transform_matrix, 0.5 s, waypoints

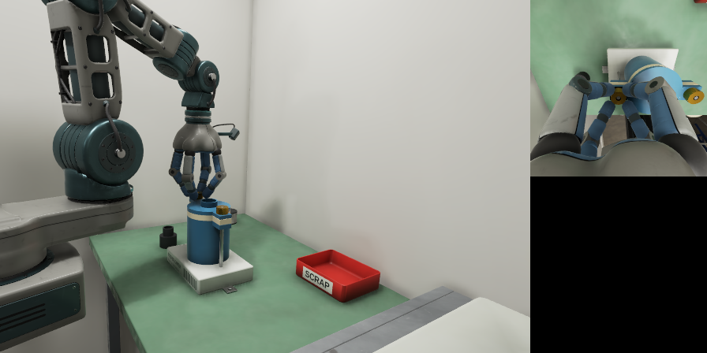R 465 25 177, 0 0 -100, -87 -49 0, 25, tips 0 -22 157, 22 0 157, 0 22 157, -22 0 156. Base. Camera -60 -621 375, 75 63 -19, 65 -76 5
matrix: 0.493 -0.870 0.002 0.465 -0.870 -0.493 0.002 0.025 -0.001 -0.002 -1.000 0.177; gripper: 0.025; thumb: 0.000 -0.022 0.157; index: 0.022 0.000 0.157; middle: 0.000 0.022 0.157; ring: -0.022 0.000 0.156
base: 0.000 0.000 0.000

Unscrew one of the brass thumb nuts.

matrix: 0.857 -0.515 0.000 0.465 -0.515 -0.857 0.002 0.025 -0.001 -0.002 -1.000 0.177; gripper: 0.004; thumb: 0.000 -0.011 0.153; index: 0.006 0.000 0.150; middle: 0.000 0.006 0.150; ring: -0.006 0.000 0.151
